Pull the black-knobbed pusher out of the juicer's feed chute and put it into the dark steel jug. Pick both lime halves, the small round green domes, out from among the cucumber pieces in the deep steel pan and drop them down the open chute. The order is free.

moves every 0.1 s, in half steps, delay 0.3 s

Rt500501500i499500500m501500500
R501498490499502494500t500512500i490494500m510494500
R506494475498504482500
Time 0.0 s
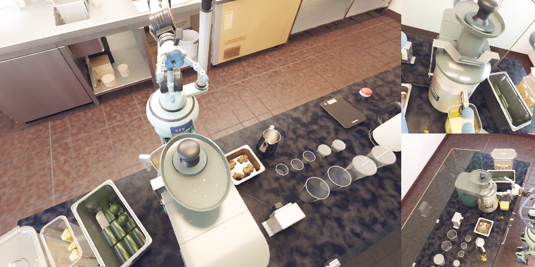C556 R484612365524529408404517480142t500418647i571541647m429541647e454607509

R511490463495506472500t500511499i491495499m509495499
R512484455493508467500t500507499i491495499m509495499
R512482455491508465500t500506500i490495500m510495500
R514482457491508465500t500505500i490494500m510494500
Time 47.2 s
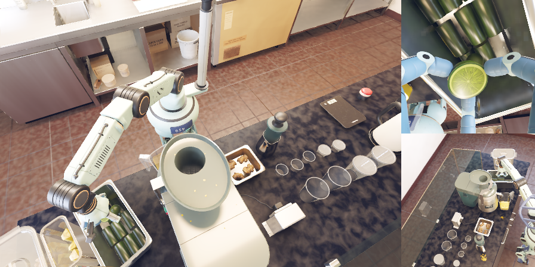C556 R411702291500600500405500532039t500473633i525514633m477513632e439636373

R524406522494482501500
R532400523494478501500
R540402522492476501500
R546406522492474503500
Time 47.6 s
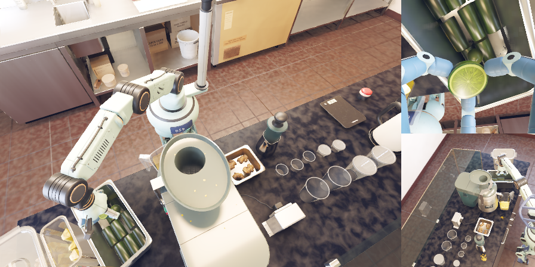C556 R413693292500600498404500527039t500473633i525514633m477513632e440632376

R550406521492472503500
R552406521490472501500
R548408522490474501500
R547406526490474501500i496498498m503498499
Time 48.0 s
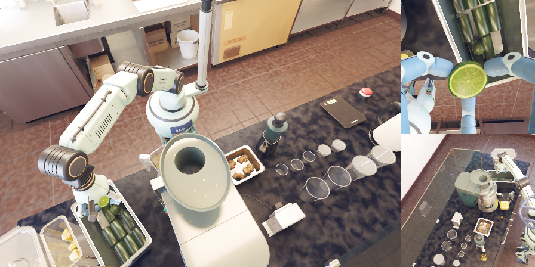C556 R421672296499600492400500510039t500473633i525514633m477513632e446619385

R547406530490476501500
R545406534490480501500t500502499
R544408538490480501500
R548412540490480501500
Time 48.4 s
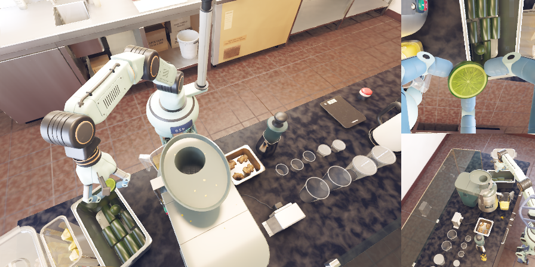C556 R432651301500599484401499489039t500473633i525514632m477513632e452609393

R552416541490480503500
R560420541490478503500
R568426536488476503500
R579438525488474505500
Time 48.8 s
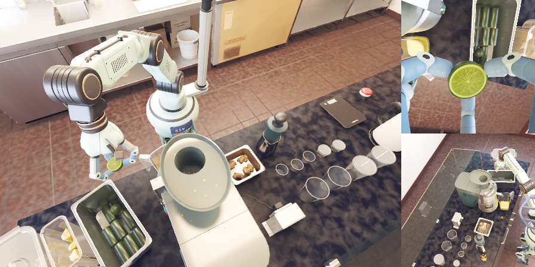C556 R442631309502597477404496474039t500473632i525514632m477513632e456602403

R591454512488472505500
R600472495488472505500
R603490482488476503500
R600506473488478503500
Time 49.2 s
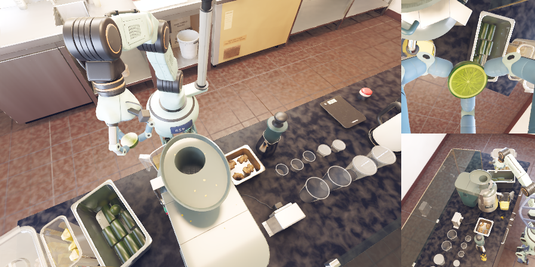C556 R457615316504595469410490458039t500473632i525514632m477513632e461597412

R595520467490480503500
R579530469494486501500
R556536477496490500500
R531526487
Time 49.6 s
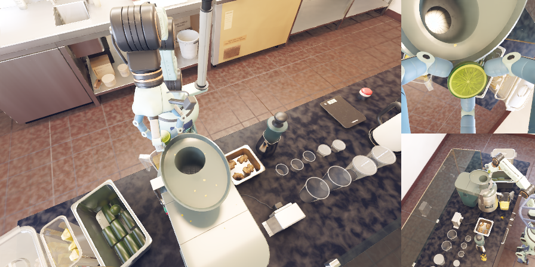C556 R479612313506592462420482443039t500473632i525514632m477513632e468597412

R510510497498498498500
hold
hold
hold
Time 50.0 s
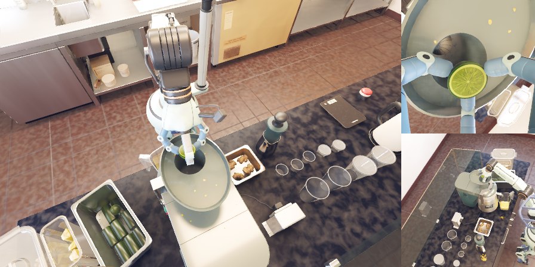C556 R492618308508591459425479438039t500473632i525514632m477513632e471598411

Rt500501499i498499499m502499499
Rt500499500i501500500m499500500
Rt500497500i502501500m498501500
Rt500496501i504502502m496502500
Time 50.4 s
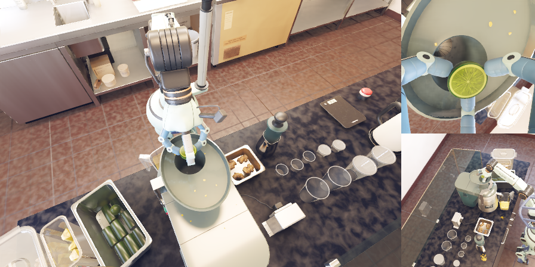C556 R492619308509591459425479437039t500473632i525514632m477513632e471598411

Rt500493505i509506509m490506508
Rt500492508i507505508
Rm494504506
Rt500496504i501500501
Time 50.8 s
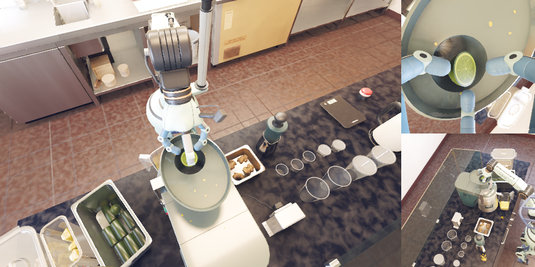C556 R492619308509591459425479437045t500469633i527515634m474514633e471598411

hold
Rt500498501
Rt500500499
Rt500501499
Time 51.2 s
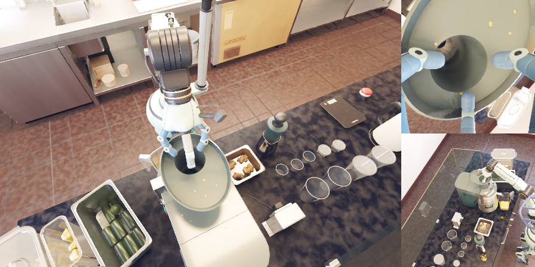C556 R492619308509591459425479437061t500462641i534519641m467519640e471598411

Rt500501499
hold
hold
R477480510502504500500i499500500m501500500
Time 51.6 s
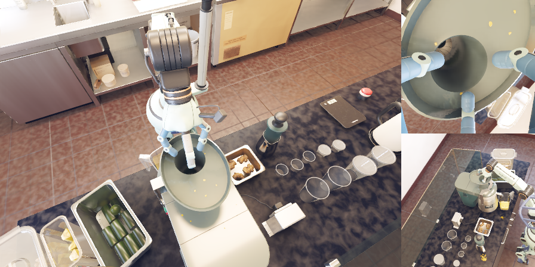C556 R492619308509591459425479437061t500462640i534519641m467519640e471598411

R452460521504508500500t500503500i495498499m505497499
R424462527506512499500t500501499i499500499m501500499
R406476531508516499500t500500499
R398492527512520497500m498501500
R396510524514524497500
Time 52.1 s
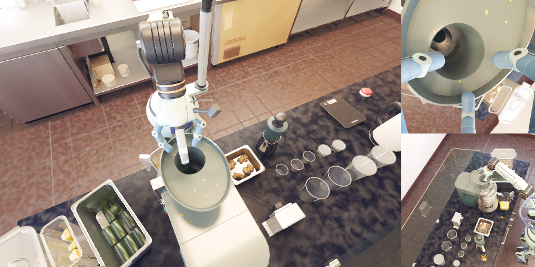C556 R487614310508591460423480439059t500462640i533519640m468519640e470598411

R399532511514526497500
R405548499516526497500
R417566488516524497500
R426578477516524499500
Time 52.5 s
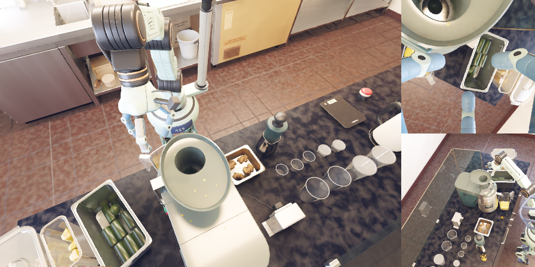C556 R465612316505594466415486450059t500463639i533519640m468519639e464597413

R435586472514524499500
R443590469512522499500
R449594471512520499500
R451596472512520501500
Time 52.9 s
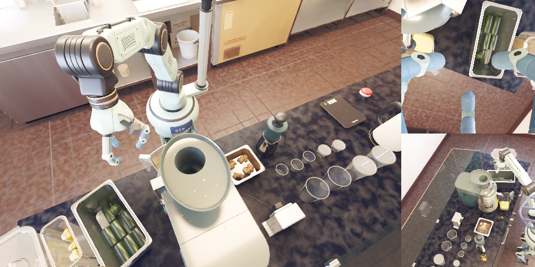C556 R447626314503597476406494465059t500462639i533519640m468519639e458599408

R450596477510520501500
R448594481510520501500
R442592485510522501500
R441590487508524501500
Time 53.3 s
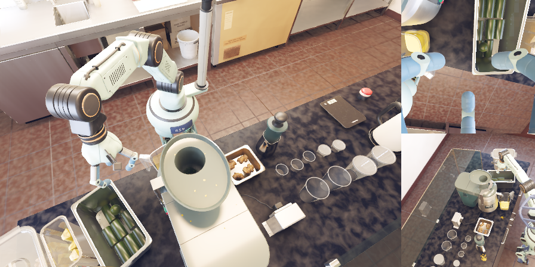C556 R435646308501599485402498480059t500462639i533519640m468519639e454604400

R437590492508524499500
R437590494508524499500
R437590494508526499500
R443594491508526501500
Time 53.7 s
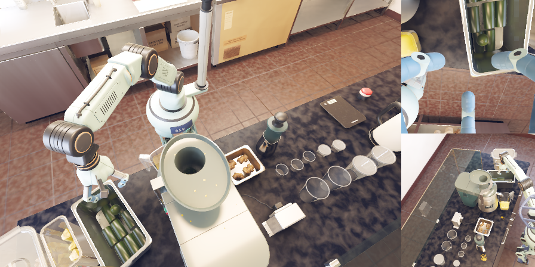C556 R422666305499600493400498497059t500462639i533519640m468519639e449610393

R449596491506522501500
R459596490504520500500
R471582493504514500500
R483562494502508502500
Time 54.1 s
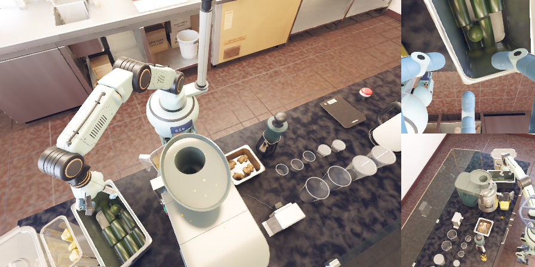C556 R409686304499600500401499516059t500462639i533519640m468519639e442619385

R494532497
R500510500
hold
hold
